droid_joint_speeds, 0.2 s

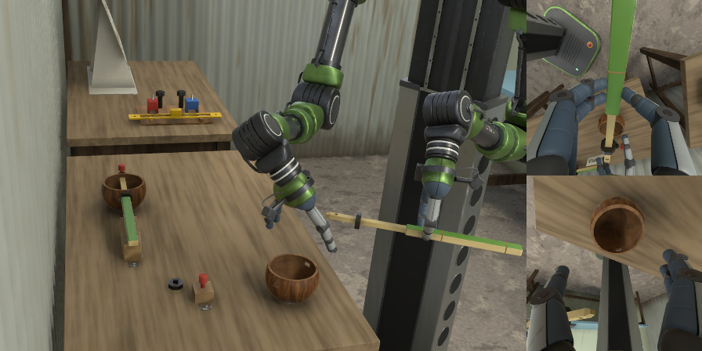R joints -20 22 81 45 -103 123, 484 28 162, -34 -3 -94, 9 -100 1, 126, tips 0 -75 145, 12 74 146, -12 74 147. L joints -8 -24 141 -24 -84 -146, 346 232 210, 0 0 -100, 87 50 0, 15, tips 0 17 144, 12 -16 146, -12 -16 146. Torso joints 729. Base. Camera 1389 730 798, -68 -61 -41, -69 72 7

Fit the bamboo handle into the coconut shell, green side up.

[-0.02, 0.02, -0.02, -0.01, 0.01, 0.01, 0.00, 0.000, 0.000, 0.000, 0.000, 0.000, 0.000, 0.000, 0.000, 0.000, 0.05, 0.00, -0.01, 0.04, 0.02, -0.04, 0.99, 0.000, 0.000, 0.000, 0.000, 0.000, 0.000, 0.000, 0.000, 0.000, 0.000, -0.001, -0.003, -0.01]
